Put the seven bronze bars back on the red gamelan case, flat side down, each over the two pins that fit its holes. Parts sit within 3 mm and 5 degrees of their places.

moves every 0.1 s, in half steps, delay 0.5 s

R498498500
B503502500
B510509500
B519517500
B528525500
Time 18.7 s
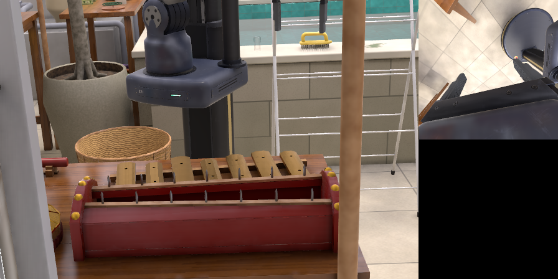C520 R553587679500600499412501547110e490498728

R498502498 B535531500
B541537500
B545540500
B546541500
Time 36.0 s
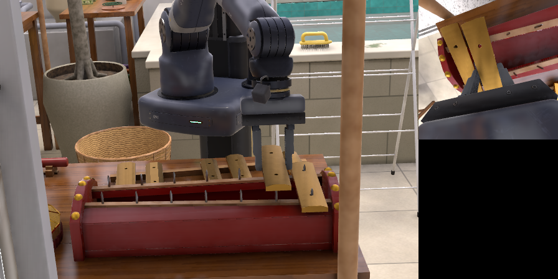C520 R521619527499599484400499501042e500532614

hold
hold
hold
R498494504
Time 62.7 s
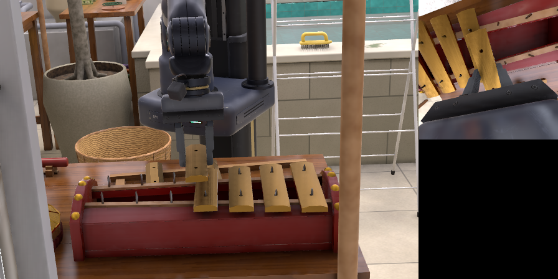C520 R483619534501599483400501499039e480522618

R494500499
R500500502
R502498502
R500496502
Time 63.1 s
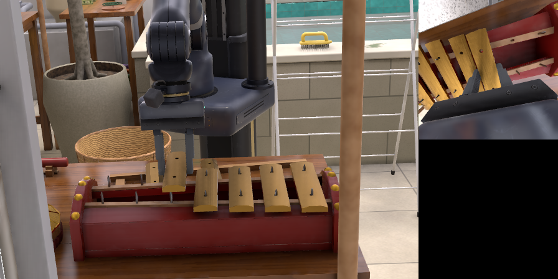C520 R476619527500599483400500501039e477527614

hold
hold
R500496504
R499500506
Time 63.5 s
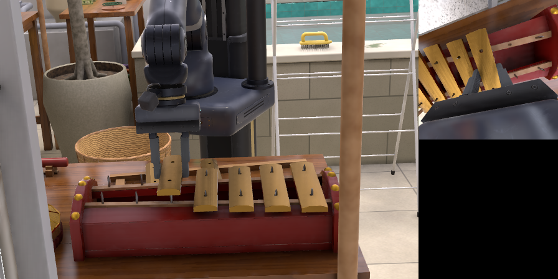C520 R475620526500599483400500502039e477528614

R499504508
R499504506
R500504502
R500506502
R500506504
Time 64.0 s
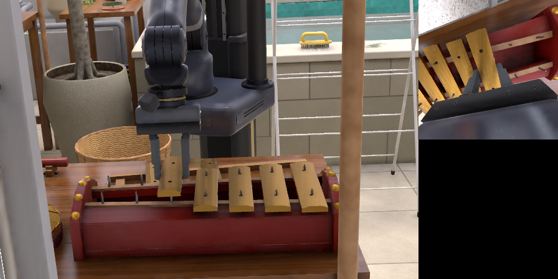C520 R475621526499599483400500502039e477528613

R500506504
R498506502
R498506502
R500506502
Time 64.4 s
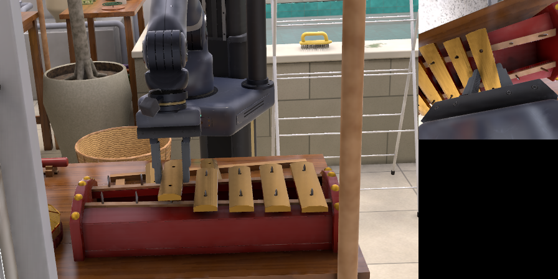C520 R475623526499599483400500502039e477528613

R500506504
R500504504
R500504502500500500510
R500502502500500500507
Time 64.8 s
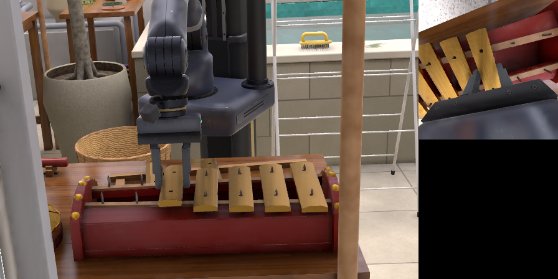C520 R475625526499599483400500502039e477529612

hold
hold
hold
hold
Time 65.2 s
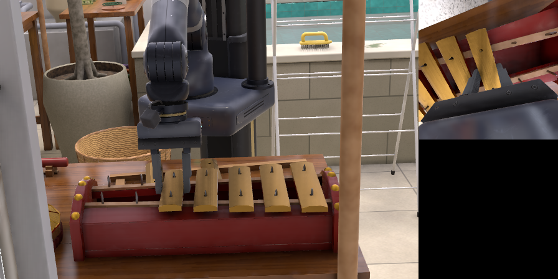C520 R475628526499598483400500502044e477530612

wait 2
R500494502
R500480502500498500500
R497466508
R494456520500496500500
R491458539
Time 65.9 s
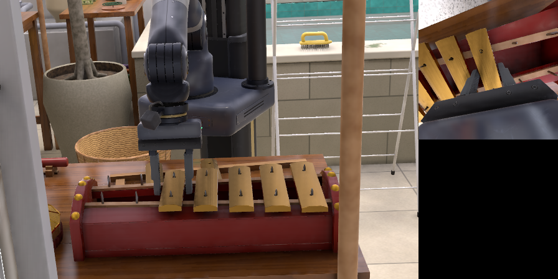C520 R475628526499599483400500502046e477531611

R484470571500496498500
R478482596
R473490606500496500500
R474498608500496500500
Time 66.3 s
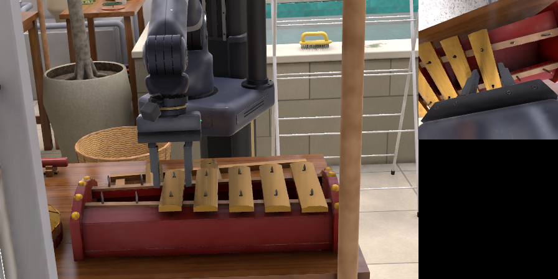C520 R475622528500599483400500500046e477527614

R475506606500496500500
R475516604500496500500
R477528600
R478540590502496500500
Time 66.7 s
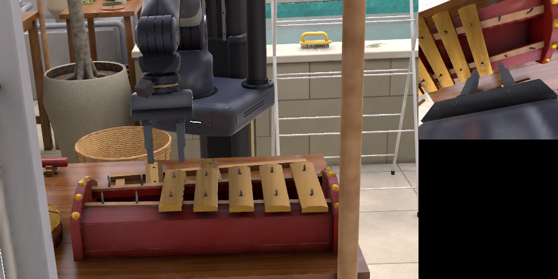C520 R471618543501598483400500498046e475517623

R481550579
R485550561500496500500
R490548545500496500500
R493542530
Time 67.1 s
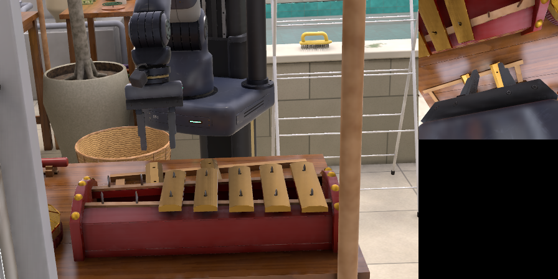C520 R465622569501598482400500495046e472505639

R496532518500498500500
R497520508
R500510504500498500500
R500506502
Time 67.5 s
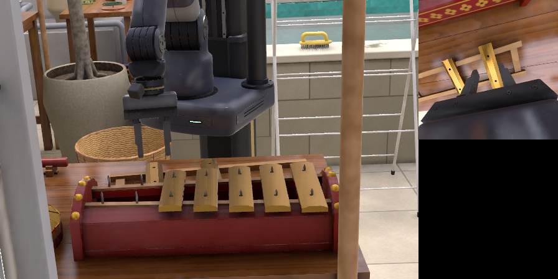C520 R462633582502598482400500492046e470505639

hold
hold
hold
R498502502
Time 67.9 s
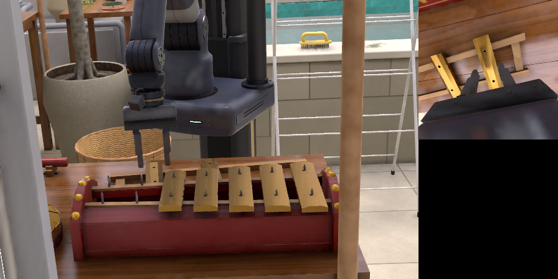C520 R462638584502598482400500490046e469507636

R496512502500502500500
R496522500
R498526500
R500526502
R500518502
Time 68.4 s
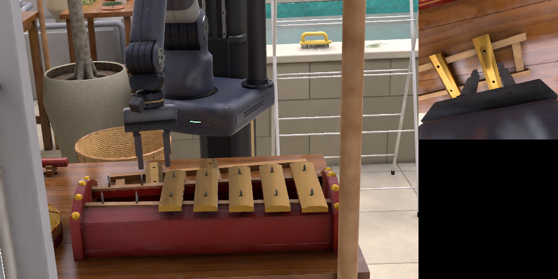C520 R462639585502598483401500490046e469507636

R500510502500500500472
hold
hold
hold
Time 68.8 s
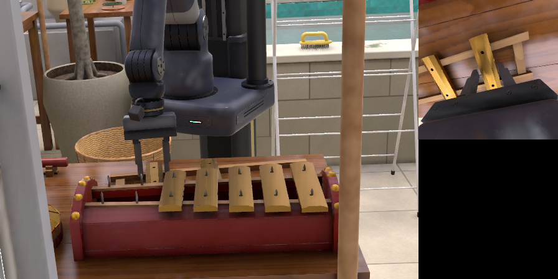C520 R461644584502598483400500491046e468510632

hold
hold
R500494502
R500484502
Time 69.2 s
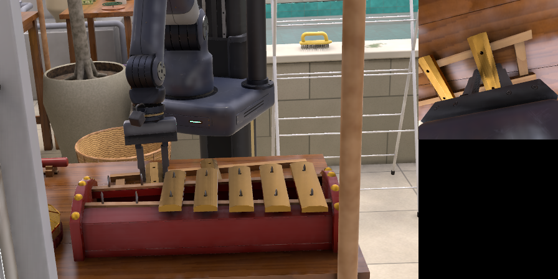C520 R461646584502598483400500491038e467512630

R498466500500502500500
R498446496
R499432486500504500500
R499418470
R498418452498504500500
R498432434
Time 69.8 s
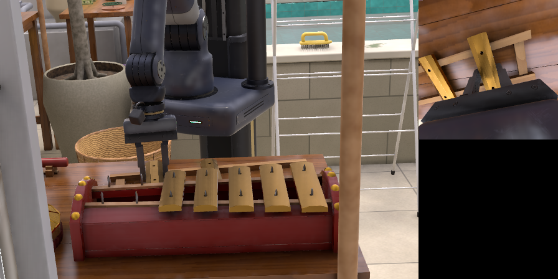C520 R461643584502599483400500491038e468510632

R497448419498502502500
R498466413500504500500
R498476407
R496484405498502500500
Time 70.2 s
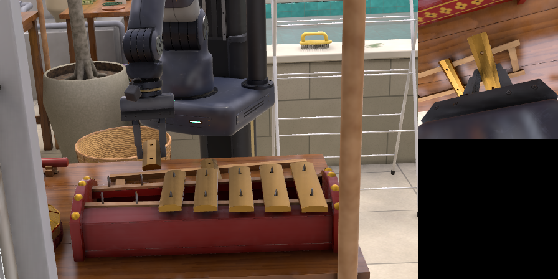C520 R461629580501599483400500494038e470505639

R498490407498504502500
R498494411
R497496419498502500500
R496496429498504500500
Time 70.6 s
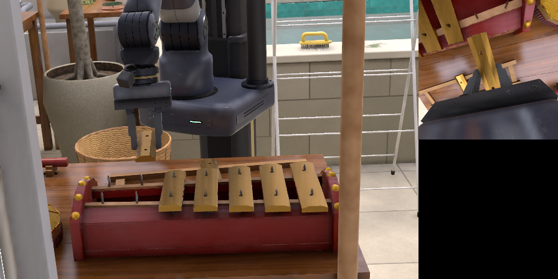C520 R461619562501599484400500496038e470506637

R499496442498504500500
R500496454498504500500
R499494468
R498494480
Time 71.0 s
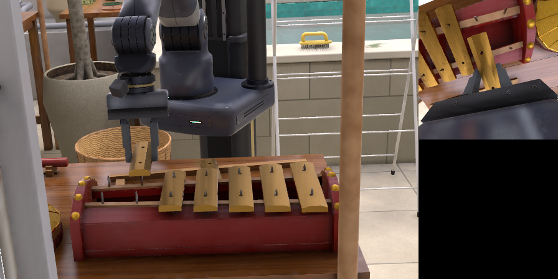C520 R460618541500599484400500498038e470516625

R499496490498502500500
R498500496
R500500500
R500500502
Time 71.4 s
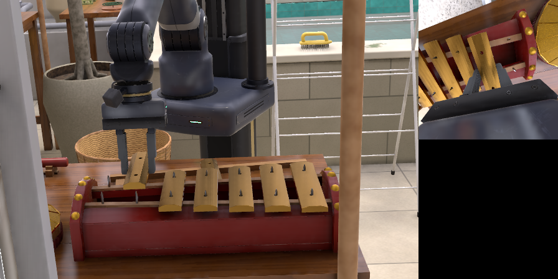C520 R460619529500599483400500502038e470525616

hold
hold
hold
R498496504
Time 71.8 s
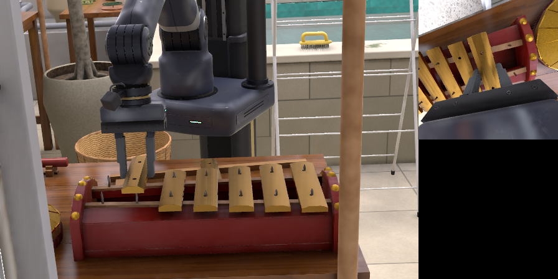C520 R460619526499598483400500502038e470528614

R498502504
R499506506500498500500
R500506504
R500504504
R500506502
R500506502
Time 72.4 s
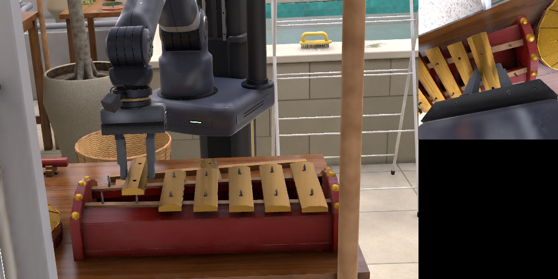C520 R459620526499598482400500502038e469528614

R500506502
R498504504
R498506504
R500506502
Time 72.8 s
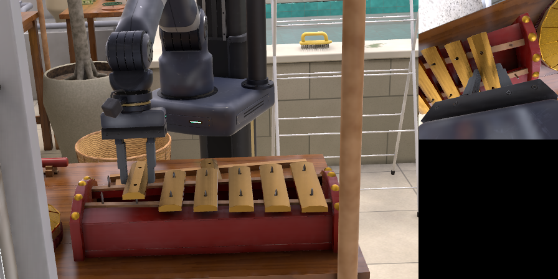C520 R459622527500599483400500502038e469529613

R500506502
R500504502
R500504504
R500506502500500500510
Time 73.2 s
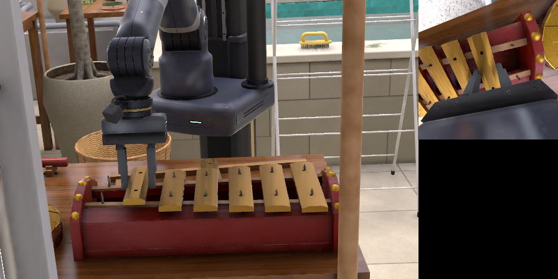C520 R459625527500599483400500502038e469530612

R500502502500500500507
hold
hold
hold
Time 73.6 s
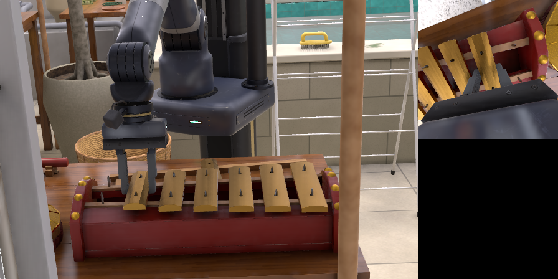C520 R459627527500599483400500502038e469531612

hold
R498494504
R498482504
R501470506500498500500
R507460515
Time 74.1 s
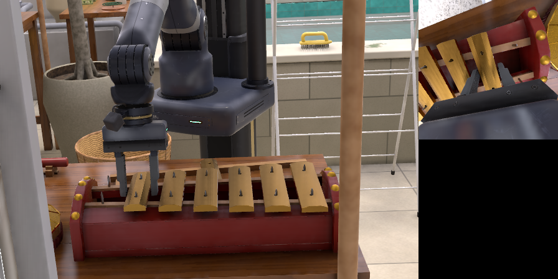C520 R460628527500599483400500502045e469531611

R515458531500496500500
R531466561
R543480584500496500500
R546490594
R546496594500498498500
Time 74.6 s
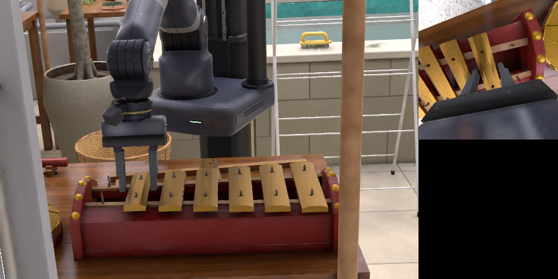C520 R460625527500599483400500501045e469530613

R548498595500496498500
R548500595
R548504595502496500500
R546514590502496500500
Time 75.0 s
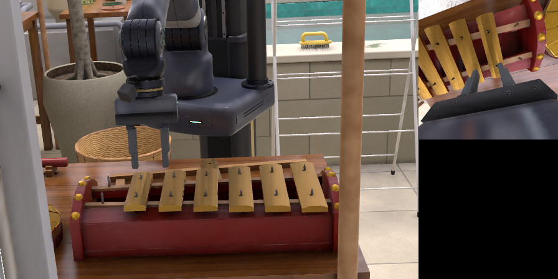C520 R467618541500598482400500498045e474515625

R544528590
R541538584500496500500
R536546571
R527550555500496498500
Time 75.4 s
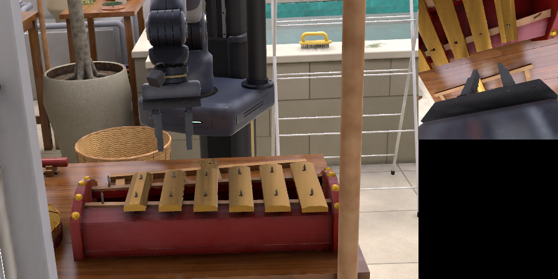C520 R477618559501598482400500496045e477507635

R519548540
R512542527502498500500
R507530517502498500500
R503522508500498500500
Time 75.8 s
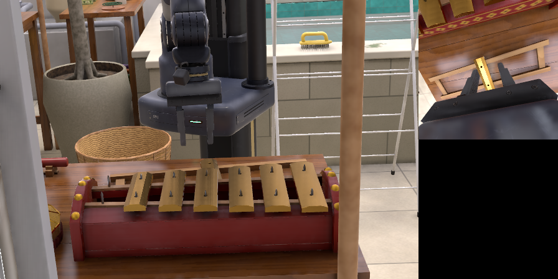C520 R487624578501598482400500493045e482502643

R500512504
hold
hold
R498500500
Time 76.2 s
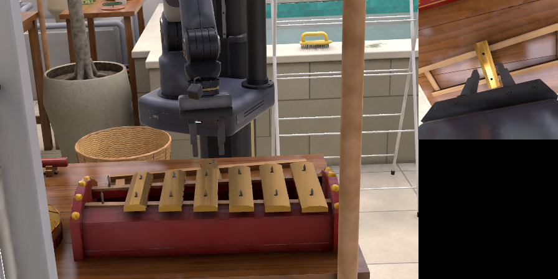C520 R492635587502599483400500491045e485504640

R500508500
R500518498
R500526498
R498530500
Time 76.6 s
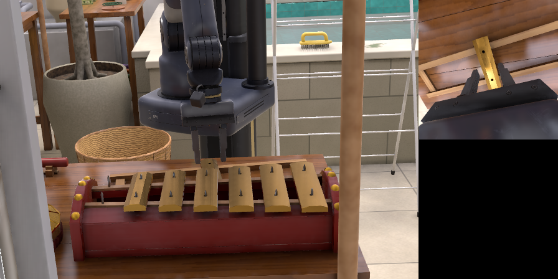C520 R492638588502599483400500490045e486506638

R498526502
R500516500498500500472
R500508502
hold
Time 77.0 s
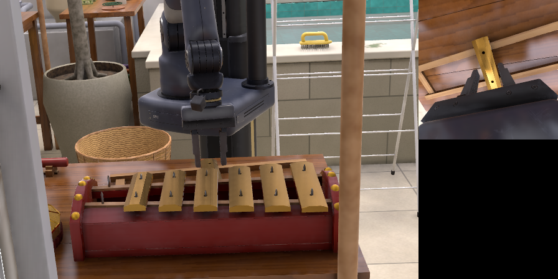C520 R492642587502599483400500490045e486508634

hold
hold
hold
R498496502
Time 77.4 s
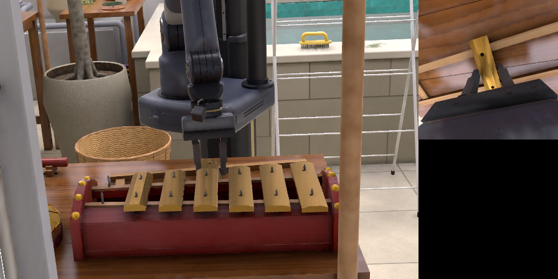C520 R493646587502598482400500490038e487511631

R498484502
R498464500500502500500
R496442496
R489424489500502500500
R476414472500504498500
R464418455
R451432440500504500500
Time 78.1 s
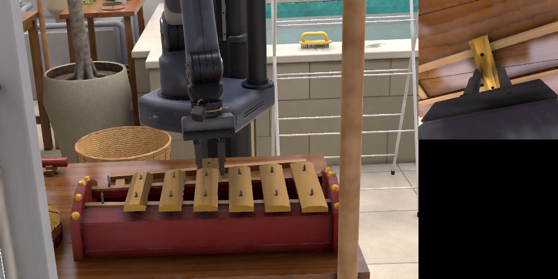C520 R492645587502598483400500490036e487510632

R444448429
R439464420498504500500
R435478420
R433486418498502500500
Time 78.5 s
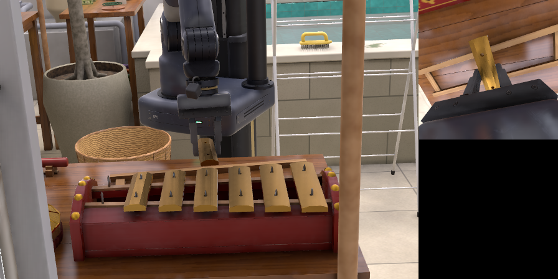C520 R489628583502599483400501493036e482502643

R433492416498504502500
R435496418
R437496420500502500500
R439496422500504500500
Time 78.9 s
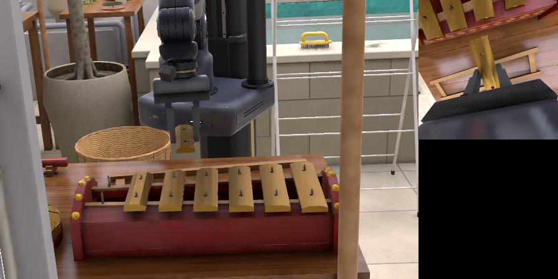C520 R478619569502599483400501495036e478504641

R442498429498504500500
R449496439
R456494448498502500500
R467494459498504502500
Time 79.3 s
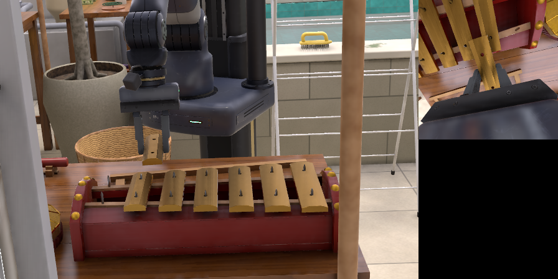C520 R463618551501599483400500497036e471512629

R474496472
R484496481498502500500
R491496489
R496500498500502500500
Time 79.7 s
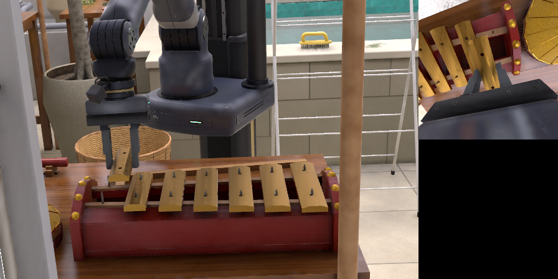C520 R449618533501599483400501499036e464525617

R498500502
R500500502
R500498502
hold
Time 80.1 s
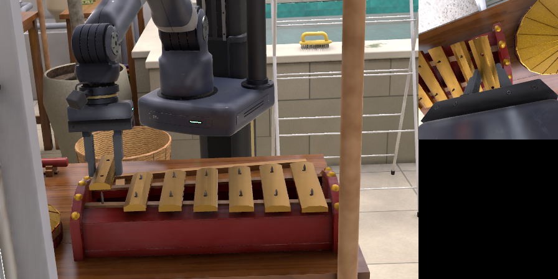C520 R445618527500598483400500501036e462530614

hold
R500496504
R500502504
R500504504
